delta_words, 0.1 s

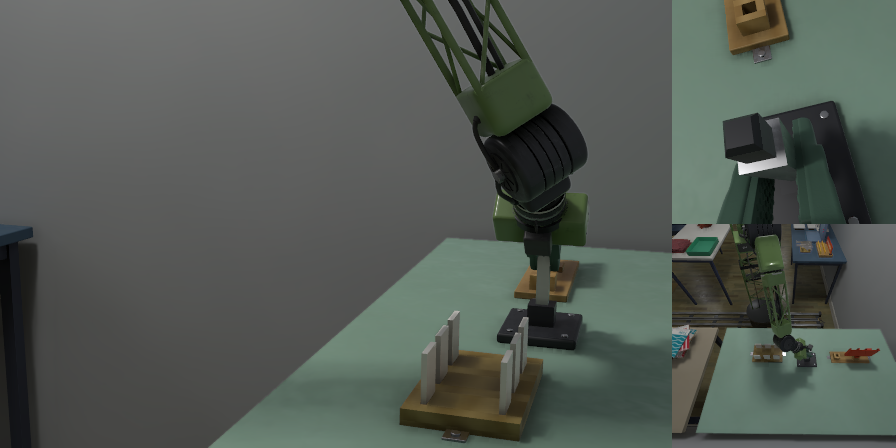R 285 275 1168, 24 71 67, 94 0 -33, 14. Base. Camera 365, 0 18 98, 100 0 0

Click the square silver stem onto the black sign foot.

R up 2 near 2 tipaway 0 close 14 B500500500
